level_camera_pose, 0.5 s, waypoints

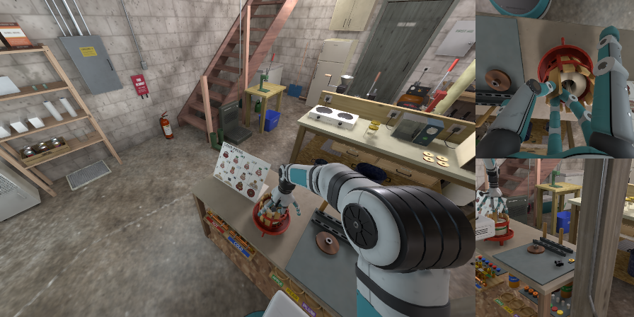R 205 700 431, 0 100 0, -1 0 100, 8, tips 0 -11 147, 100 -33 140, 7 11 146, -7 10 147, -89 -29 145. Base. Camera 954, 0 66 75, 100 0 0
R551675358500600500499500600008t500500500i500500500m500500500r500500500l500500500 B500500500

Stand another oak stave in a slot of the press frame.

R551690358500600500499500600000t500511493m496491495r505490493l499500500
